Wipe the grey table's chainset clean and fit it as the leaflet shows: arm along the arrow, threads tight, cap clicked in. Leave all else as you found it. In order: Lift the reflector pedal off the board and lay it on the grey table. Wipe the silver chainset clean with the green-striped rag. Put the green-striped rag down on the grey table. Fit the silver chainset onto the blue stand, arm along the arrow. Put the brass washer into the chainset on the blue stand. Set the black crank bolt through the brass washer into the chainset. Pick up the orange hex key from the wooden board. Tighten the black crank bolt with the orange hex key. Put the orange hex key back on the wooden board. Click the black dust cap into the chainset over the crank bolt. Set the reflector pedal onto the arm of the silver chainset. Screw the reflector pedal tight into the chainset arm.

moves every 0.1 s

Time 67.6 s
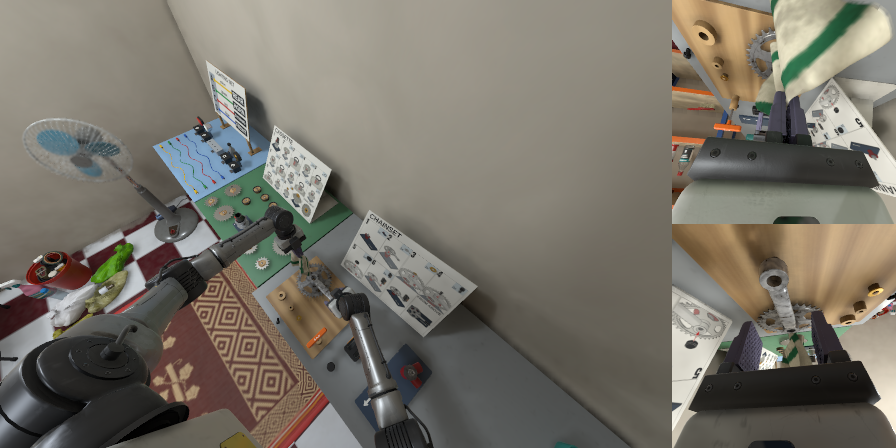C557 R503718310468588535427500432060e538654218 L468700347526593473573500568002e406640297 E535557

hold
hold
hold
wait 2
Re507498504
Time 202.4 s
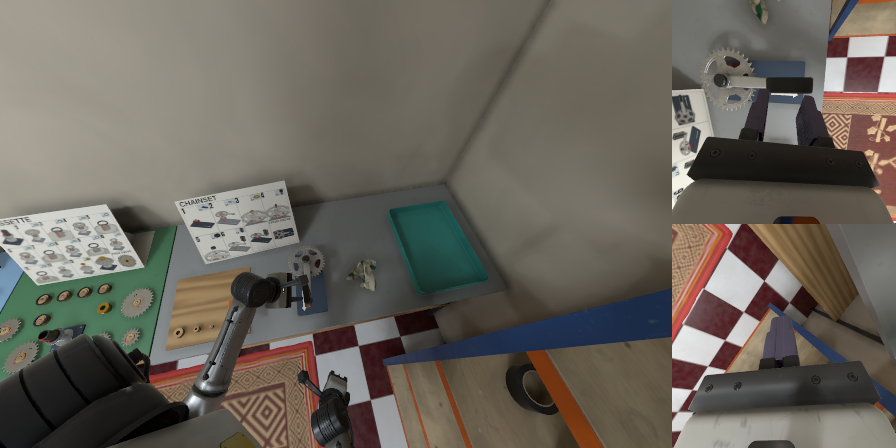C557 R503723249504588547540456580000e539661158 L474680306544587522501524403035e425659221 E535557

L493502499498512529500
L494502499492513527500
L494501497486513525500
L495500498486510519500e497503543
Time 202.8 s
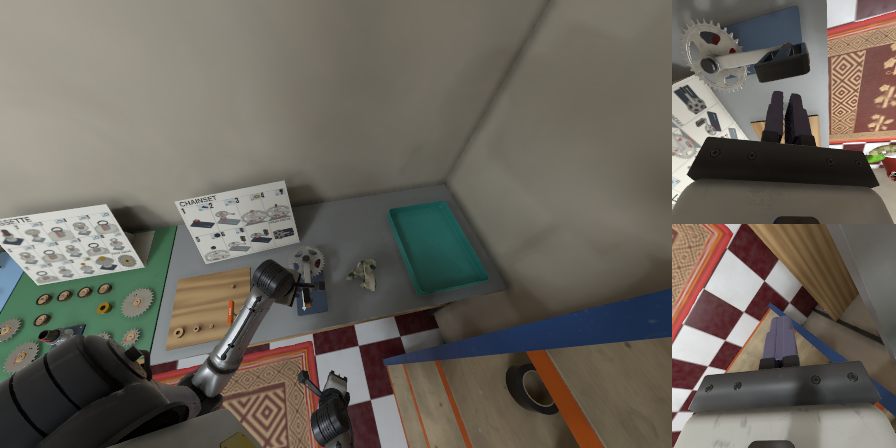C557 R502723249504588547540456580000e538661158 L471681305508599507475509404003e424662238 E535557

L498500499492505509500e494500526
hold
hold
hold
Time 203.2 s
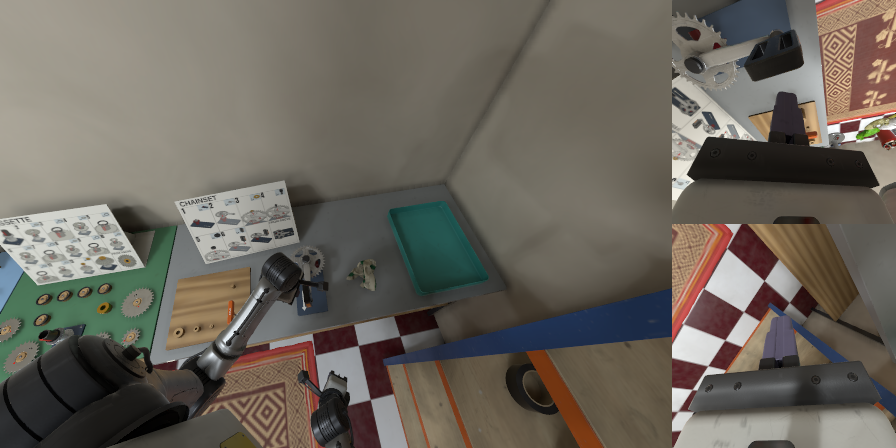C557 R502723249504588547540456580000e538661158 L470681304500600500470500405000e422662244 E535557

L500507501
L500515500
L500518499
L500516502
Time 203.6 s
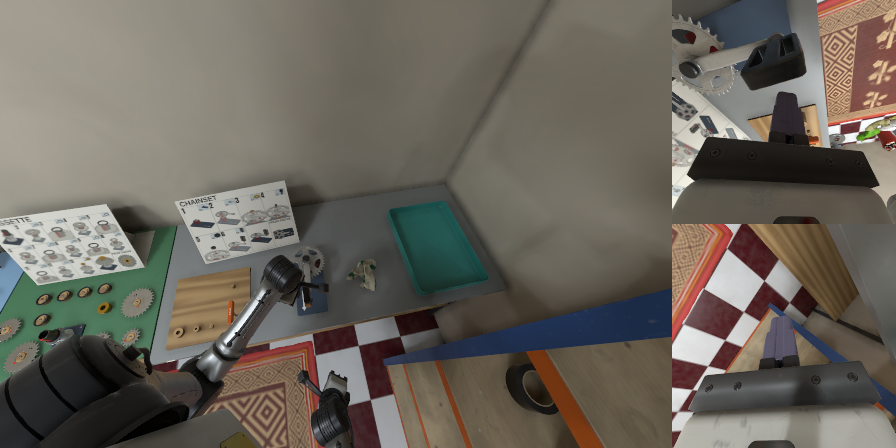C557 R503723249504588547540456580000e539661158 L470686304500600500470500405000e422662242 E535557

L503509512
L506503522
L512500523
L518499516
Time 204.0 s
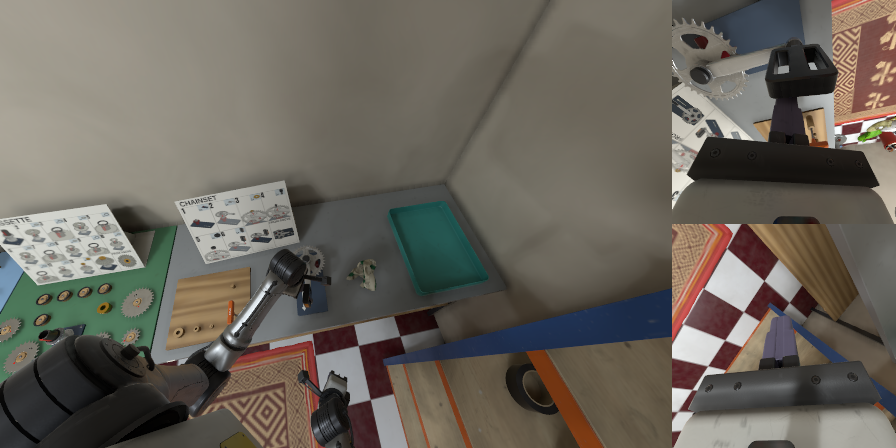C557 R502723249504588547540456580000e539661158 L473689312500600500470500404000e426663248 E535557

L528500504
L535500494e521502504
L533500486
L523500482
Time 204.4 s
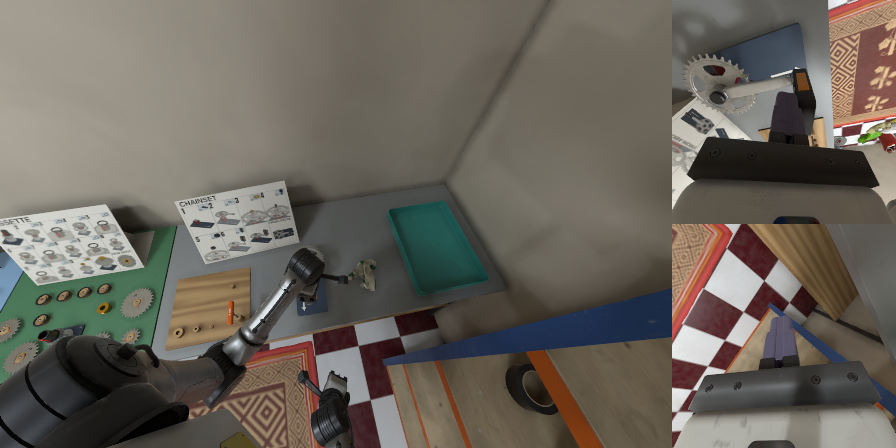C557 R503723249504588547540456580000e538662158 L486689311500600500470500405000e434663251 E535557

L509500477
L498500474
L489501475
L483501482
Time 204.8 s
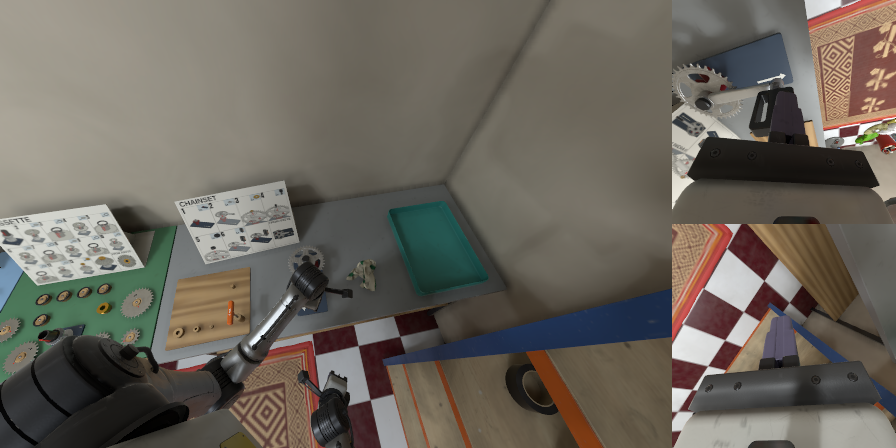C557 R503723249504588547540456580000e538661158 L487689300500600500470500405000e433663242 E535557

L474500495e477498491
L466500505e473497499
L465501513
L473501517
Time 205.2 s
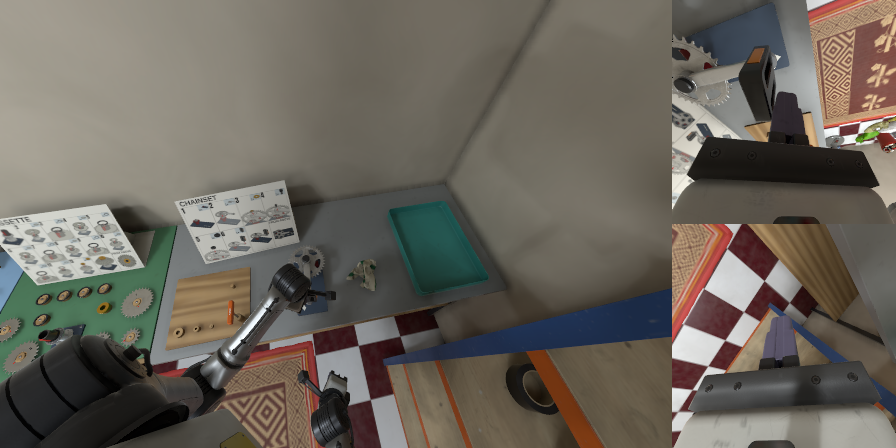C557 R502723249504588547540456580000e539661158 L474689301500600500470500405000e423662240 E535557

L489500522
L501499526
L510499526
L515500521
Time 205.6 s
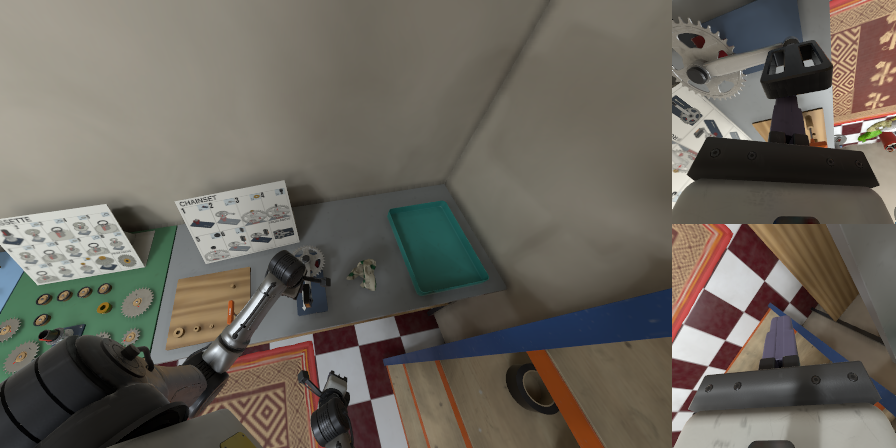C557 R502723249504588547540456580000e539661158 L472689311500600500470500405000e424662248 E535557

L525500508
L534500496e522502506
L536500488e520501500
L528501484
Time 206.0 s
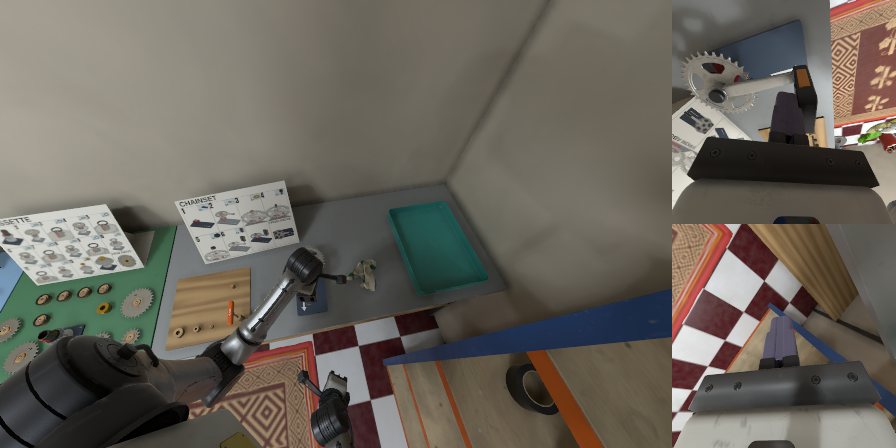C557 R503723249504588547540456580000e538661158 L483689312500600500470500405000e433663251 E535557

L514500478
L500500474
L492500474
L486501479
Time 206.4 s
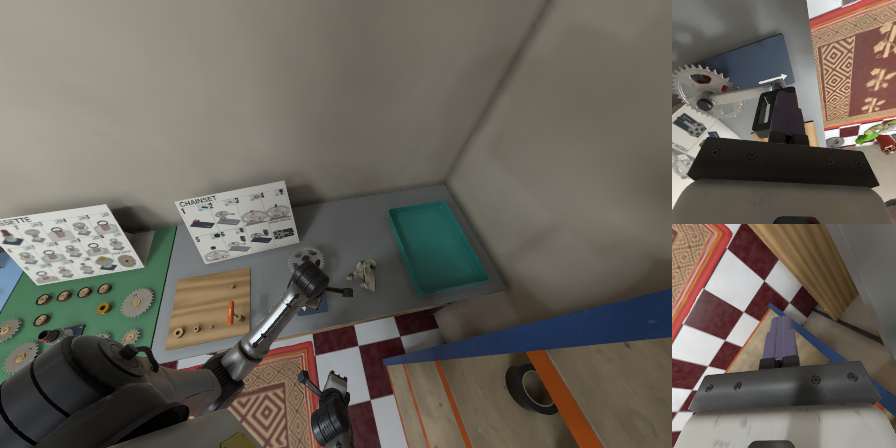C557 R503723249504588547540456580000e538661158 L487689301500600500470500405000e433663243 E535557

L476501490
L467500502e473497496
L464500511
L469500516
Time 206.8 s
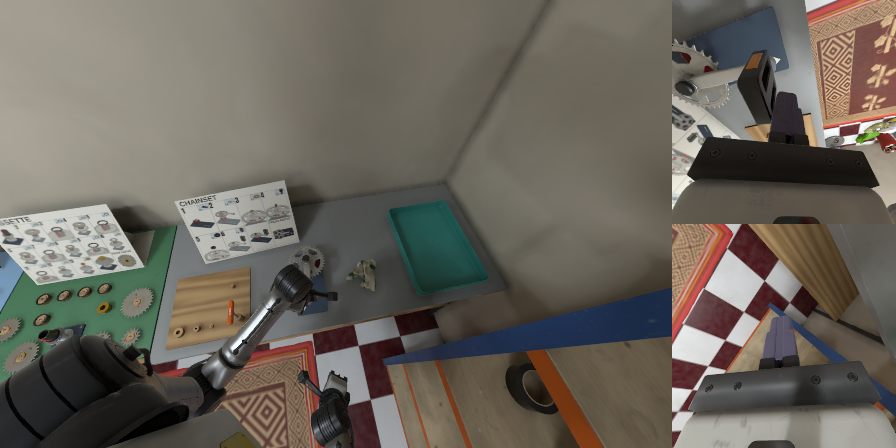C557 R502723249504588547540456580000e539661158 L475689301500600500470500405000e423662240 E535557

L484500521
L498500525
L508500527
L514500523
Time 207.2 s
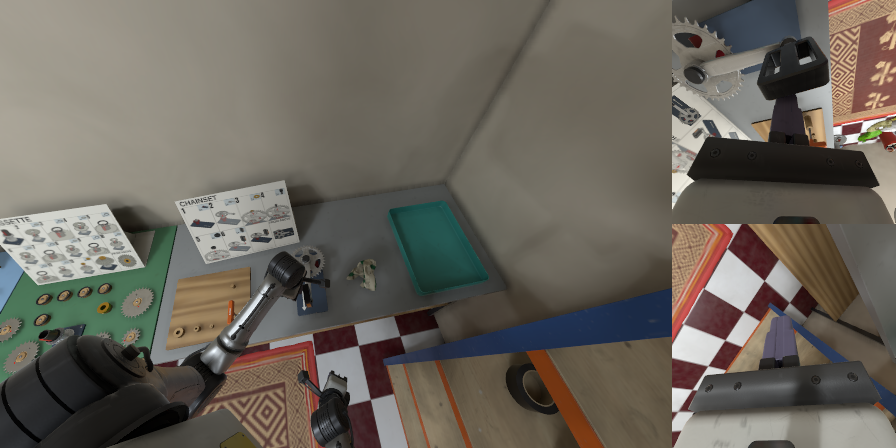C557 R502723249504588547540456580000e539661158 L472689310500600500470500405000e423662247 E535557

L523500511
L531500499e521502508
L535500490e521502502
L532500485e520502495
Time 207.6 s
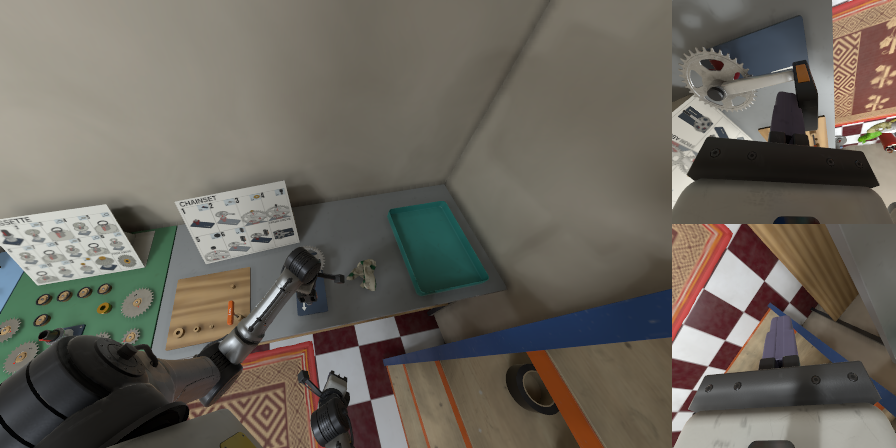C557 R503723249504588547540456580000e538662158 L484689312500600500470500405000e432663252 E535557

L519500479e510501488
L504501475
L493501474
L490501476
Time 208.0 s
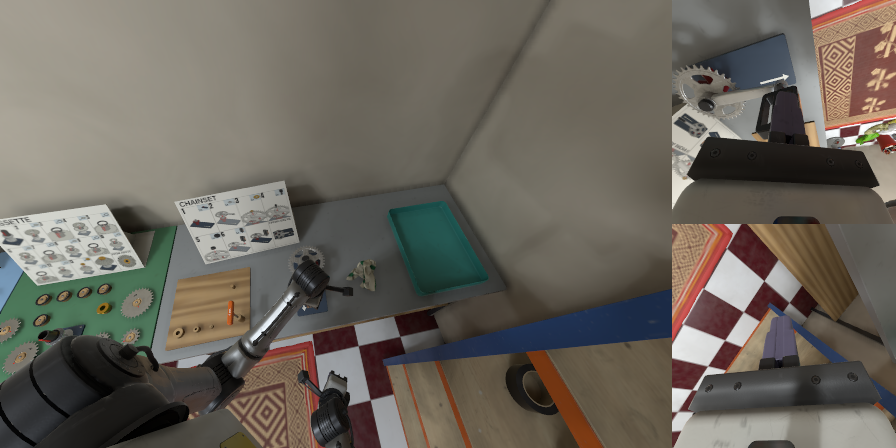C557 R503723249504588547540456580000e538662158 L487689302500600500470500405000e433663244 E535557

L493500485
L497500495
hold
hold
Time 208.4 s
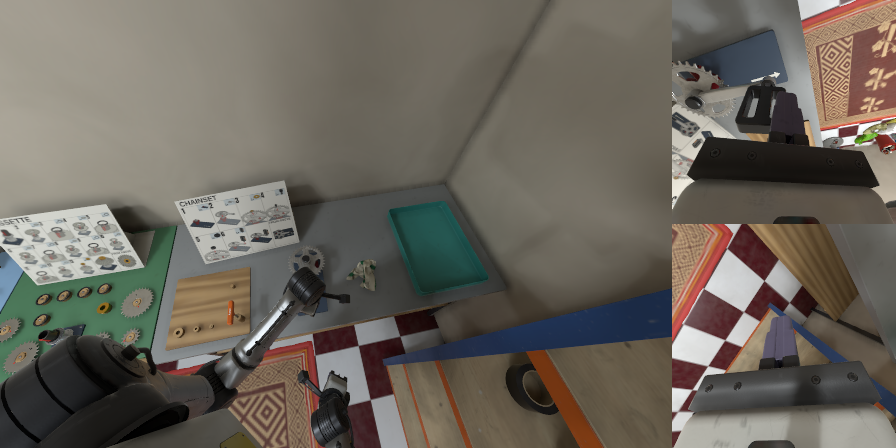C557 R503723249504588547540456580000e538662158 L485690298500600500470500405000e431663241 E535557

L486500502
L472500504
L463501510e473496501
L466500516e476496506
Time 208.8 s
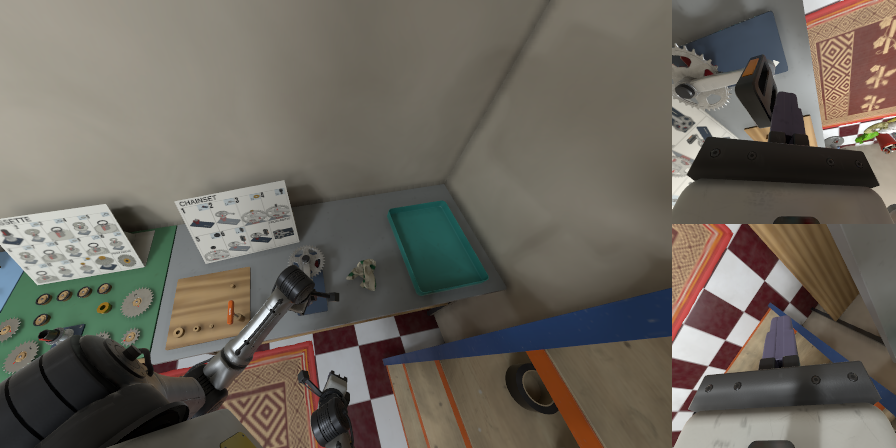C557 R502723249504588547540456580000e539661158 L476690300500600500470500405000e423662240 E535557

L480500520e488498512
L495500523
L505500526
L512500525
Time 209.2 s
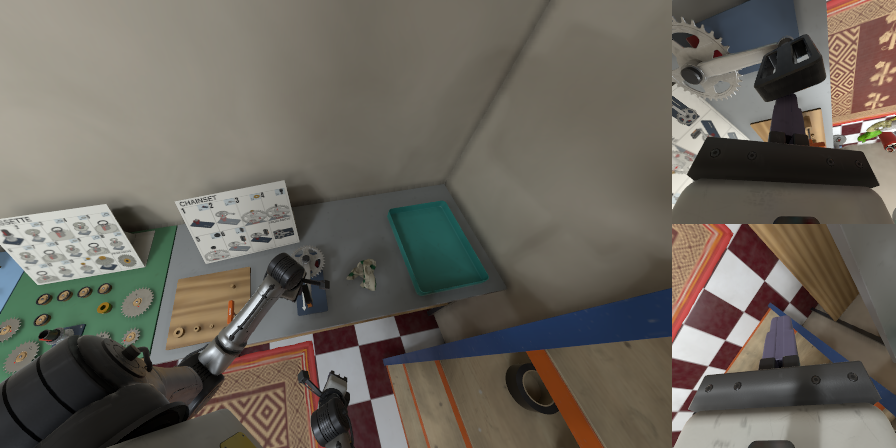C557 R502723249504588547540456580000e539661158 L471690310500600500470500405000e422662247 E535557

L521500514
L529500502
L534500492
L534500486
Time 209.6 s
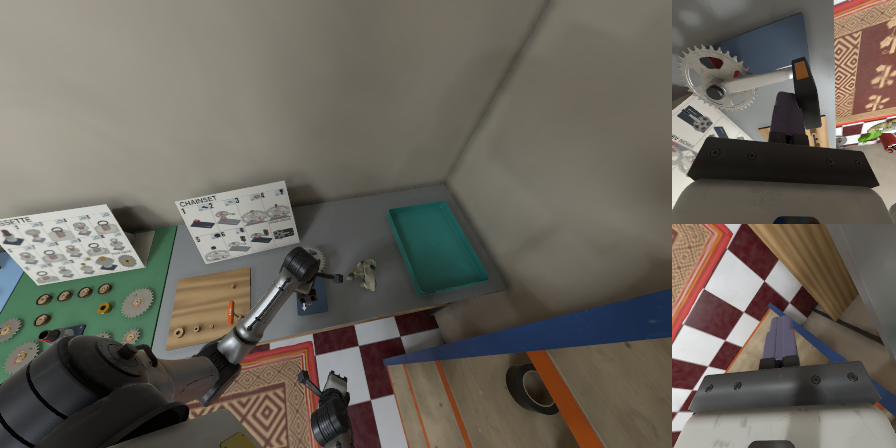C557 R502723249504588547540456580000e538662158 L483690312500600500470500405000e431663252 E535557

L522500480e511502491
L508501477e499501486
L496501475e491500480
L489501474e486499478
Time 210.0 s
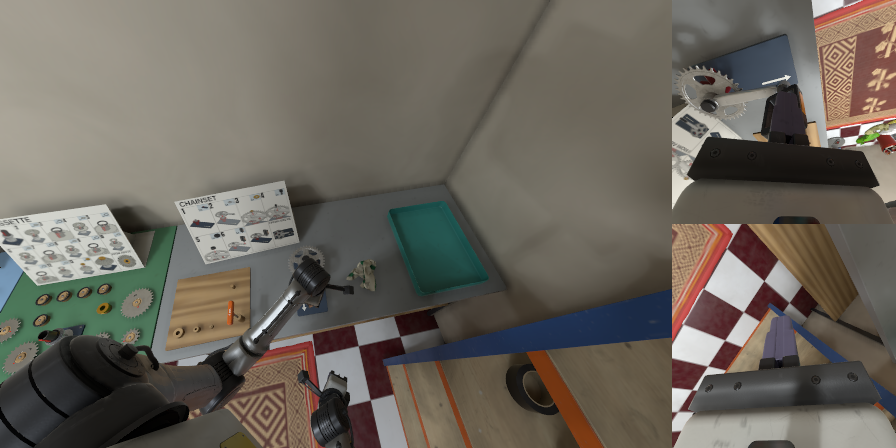C557 R503723249504588547540456580000e539661158 L488690305500600500470500405000e433663246 E535557

L480501483
L473500495
L469500505
L470500510
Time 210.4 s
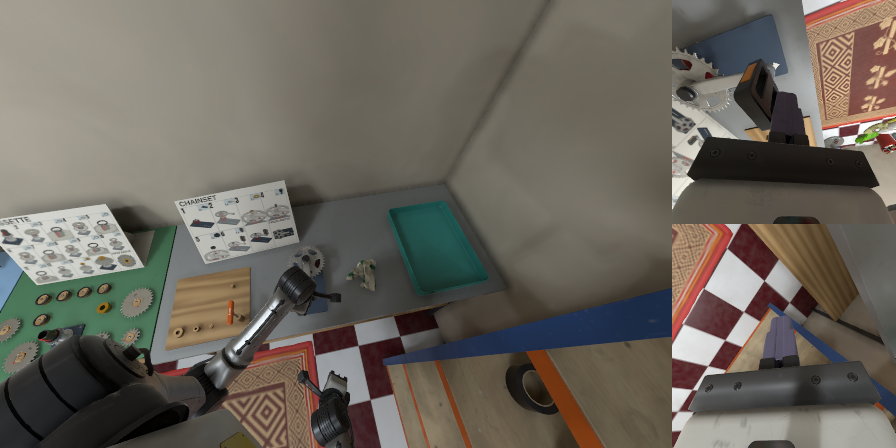C557 R503723249504588547540456580000e539661158 L477690299500600500470500405000e424662240 E535557

L477500510
L486499508
L494491504
L500484502500500500540e500500507
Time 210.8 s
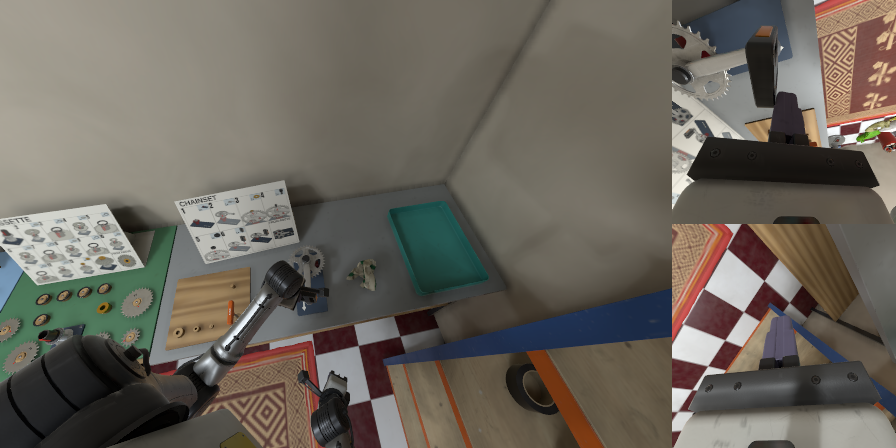C557 R503723249504588547540456580000e539661158 L470688303500600500470500405000e420662241 E535557

L508485503500500500540e506501511
L515490505500500501540
L520494507500500500540
L521496508500500500535
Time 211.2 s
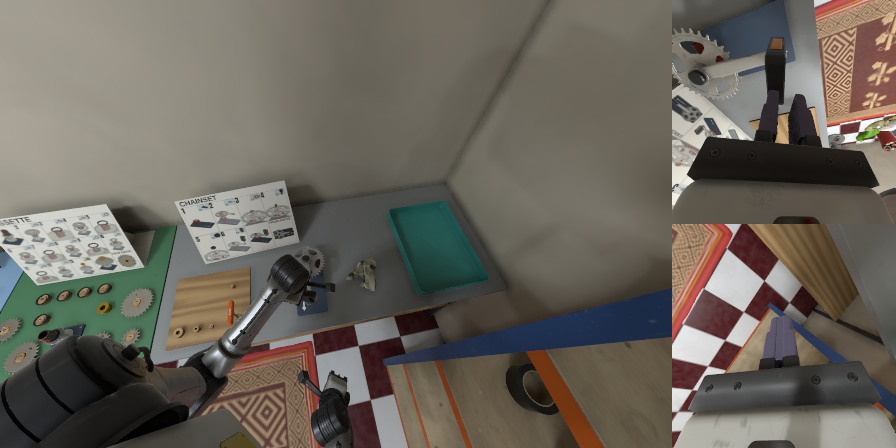C557 R503723249504588547540456580000e538661158 L475684304500600500470500405016e425663246 E535557

L513498505
hold
L500501500
hold
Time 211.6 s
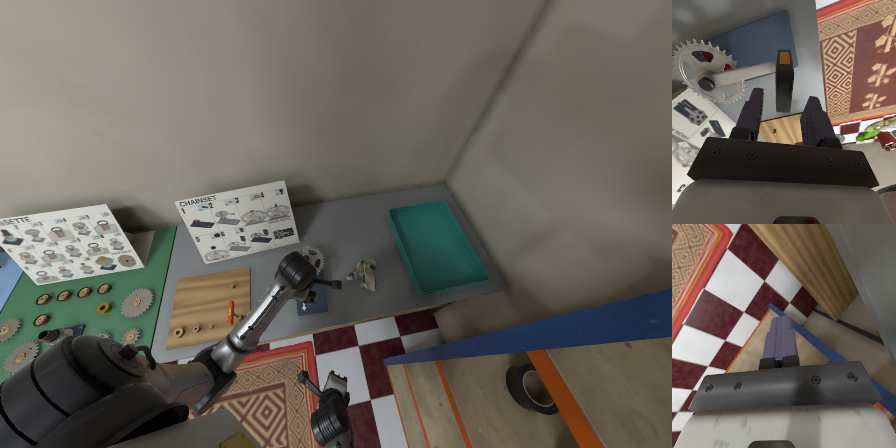C557 R502723249504588547540456580000e539661158 L479683306500600500470500405046e428663248 E535557

L500502500500498500500
L500510499500491500500
L500518499500485500500
L500519500500489500500
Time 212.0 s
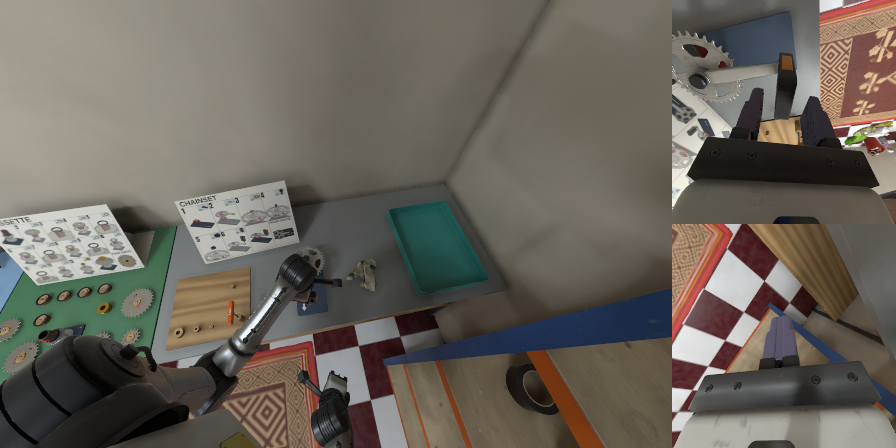C557 R502723249504588547540456580000e539661158 L480687306500600500482500402046e430663245 E535557

L500516501500496500460
L500509501500500500460
L500503499500500500460
hold
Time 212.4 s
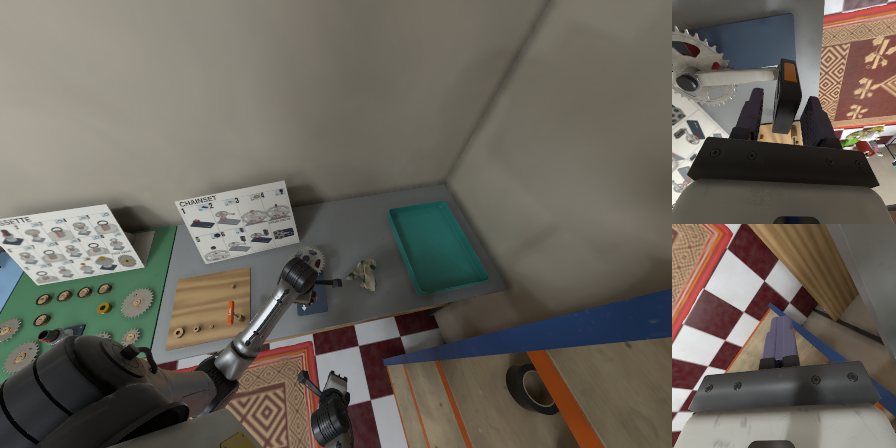C557 R503723249504588547540456580000e539661158 L480692306500600500486500401045e431663243 E535557

L500500500
L500500501500500500464
hold
hold
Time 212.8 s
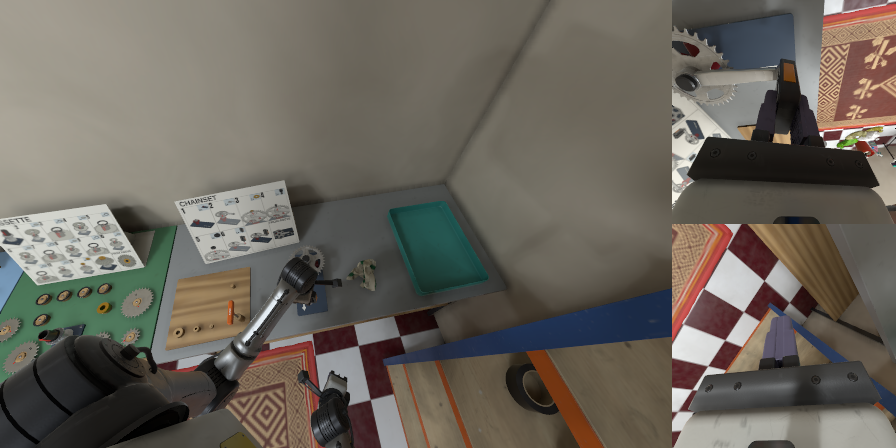C557 R503723249504588547540456580000e539661158 L480692306500600500486500401020e431663243 E535557

L500500500500503500500
L500500500501518500500e484498512
L500500500500533500500
L500500500500540500500
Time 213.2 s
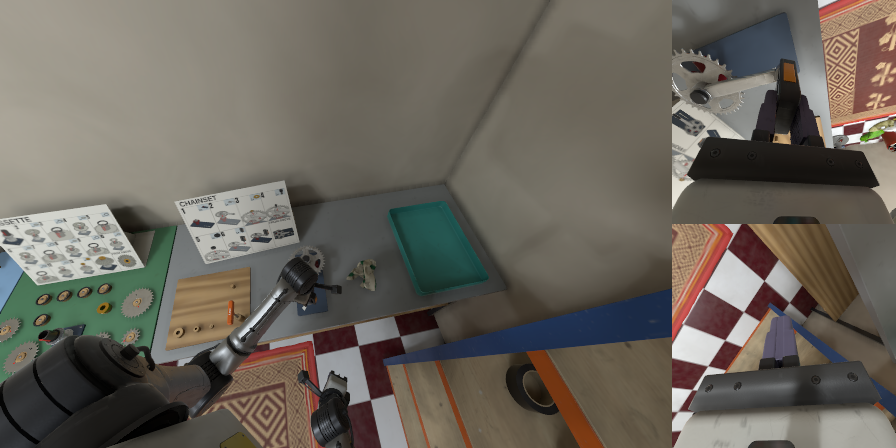C557 R503723249504588547540456580000e539661158 L480692306500600500468500405020e425663248 E535557

L500500500501541500500
L500500500500540500500e474491528
L500500501500538500500
L500500500500534499500
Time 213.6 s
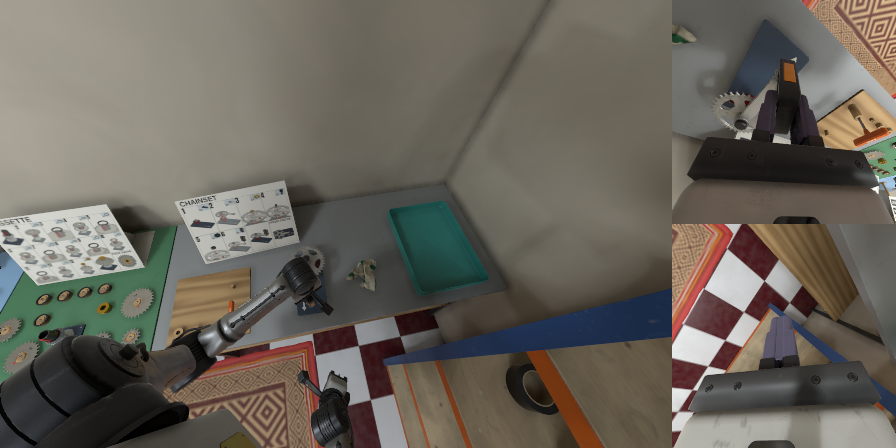C557 R502723249504588547540456580000e539661158 L480692306500600500415500447019e414659260 E535557

L500500500500529500500
L500500500500525500500
L500500500500521500500
L500500500500513500500
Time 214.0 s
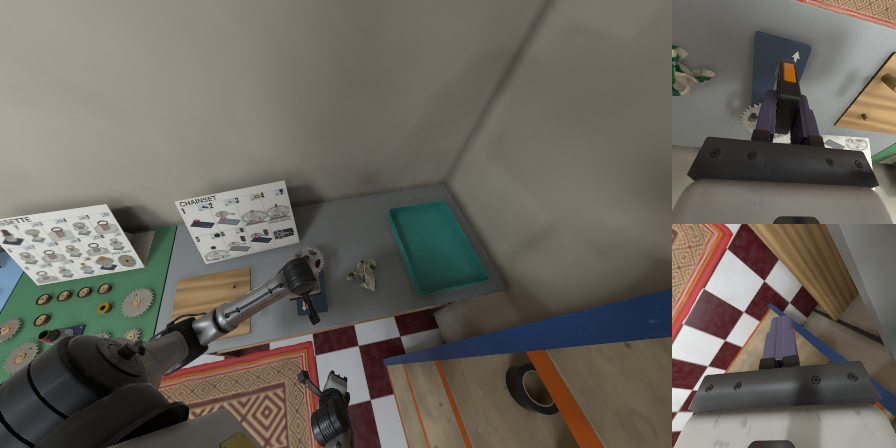C557 R503723249504588547540456580000e539661158 L479692306500600500402500481020e409656267 E535557

hold
hold
L501500500500503500500
L501500500500500500540
hold
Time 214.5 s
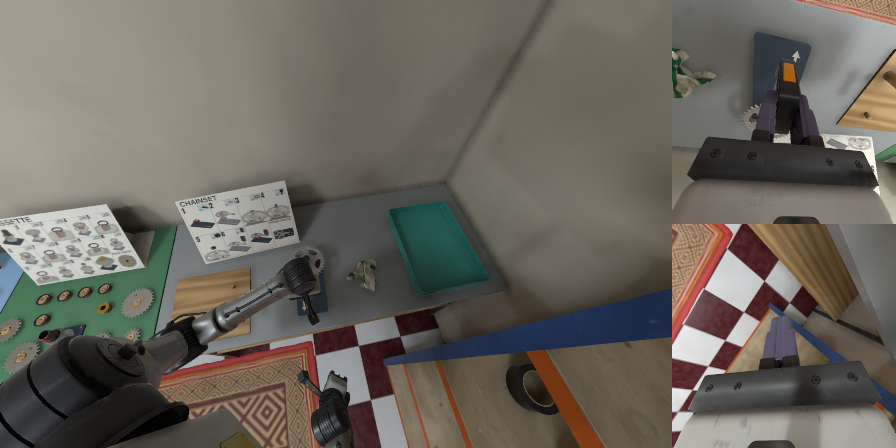C557 R502723249504588547540456580000e539661158 L479692306500600500402500481020e409656266 E535557

hold
hold
hold
hold
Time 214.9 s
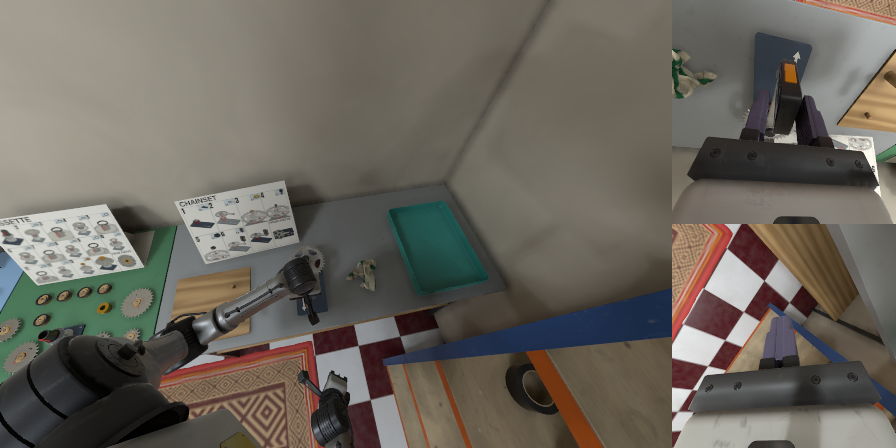C557 R503723249504588547540456580000e538662158 L480692306500600500402500482038e409656266 E535557

hold
hold
hold
hold
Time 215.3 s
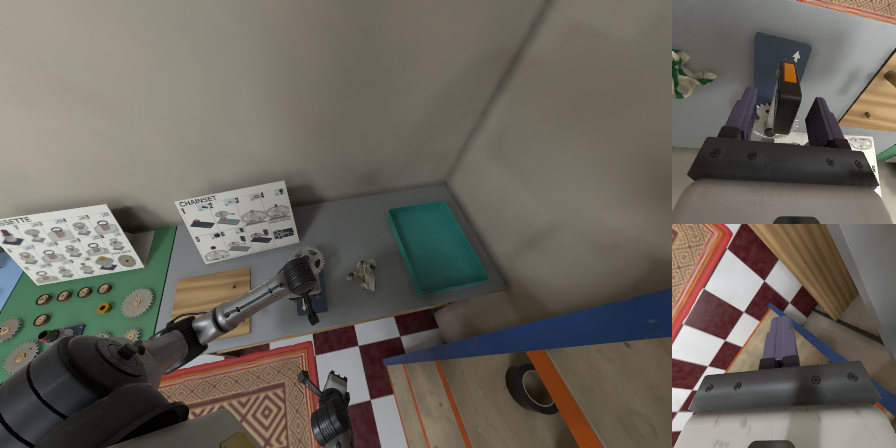C557 R503723249504588547540456580000e539661158 L480692306500600500402500482060e409656267 E535557

R500500500500500500540 L500497501
R500500500500500500540 L499482500501500499500
R500500500500500500540 L499467498503500497534
R500500500500500500540 L496463494510500493500
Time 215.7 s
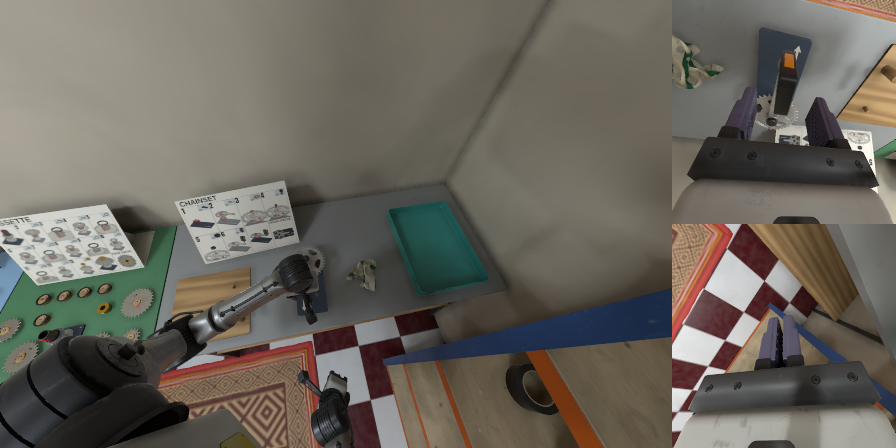C557 R503723249504588547540456580009e538662158 L479682306503600504402504482060e408656267 E535557

R500500500500500500540 L493463490517500489500
R499500499500500500540 L490463486522499486500e462488479
R499500500500500500540 L490465486523500485500e461486475
R500500500500500500540 L494478491514500490500e475490482
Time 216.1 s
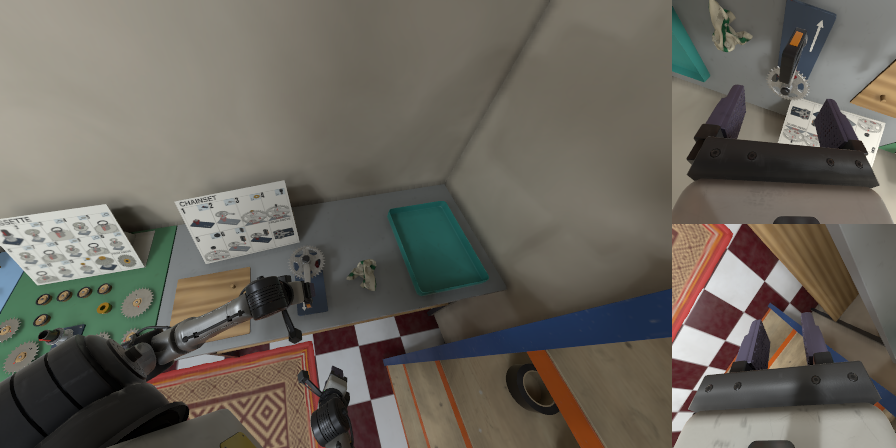C557 R502722249504588547540456580045e539661158 L475667300522592533405528487088e394651259 E535557

R501500500500500500540 L498492497505500496500
R502500501500500500540
R500500500500500500536
hold
